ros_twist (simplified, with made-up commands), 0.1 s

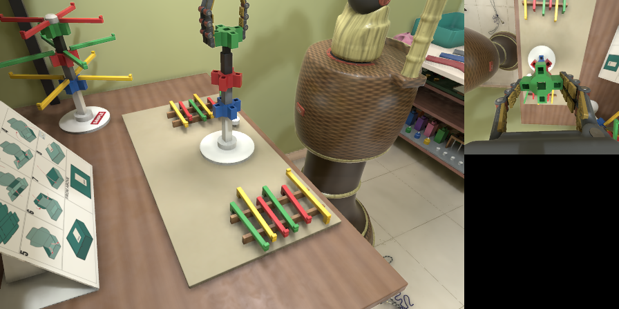R 495 101 371, 0 -1 -100, 96 27 0, 83. Base. Camera 685 897 634, -20 -76 -62, -97 25 0

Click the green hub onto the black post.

twist: {linear: {x: 0.003, y: -0.006, z: -0.011}, angular: {x: 0.00, y: 0.00, z: 0.00}}
gripper: {position: 0.073}
cmd_vel: {linear: {x: 0.000, y: 0.000}, angular: {z: 0.00}}
